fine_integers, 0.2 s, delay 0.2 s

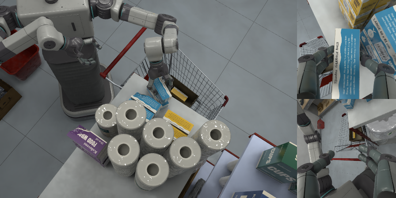R 361 172 1451, 2 70 -71, 56 -60 -58, 53, tips 0 -36 145, 12 35 147, -12 34 147. L 565 446 1396, 48 13 -87, 28 -96 1, 45, tips 0 31 145, 12 -31 146, -12 -30 147. Camera 1011 217 2592, -32 13 -94, 20 98 6
36135,17220,145090,-22816,-6821,-3064,5314,0,-3562,14547,1151,3476,14679,-1152,3448,14655,56545,44648,139631,-29447,-4181,-7899,4464,0,3137,14544,1152,-3058,14648,-1151,-3017,14660

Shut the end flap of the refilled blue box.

36116,17223,145095,-22820,-6826,-3065,5365,0,-3616,14551,1151,3488,14681,-1151,3443,14657,56654,44497,139027,-29359,-4283,-7814,2988,0,2037,14244,1151,-2251,14500,-1152,-2218,14524
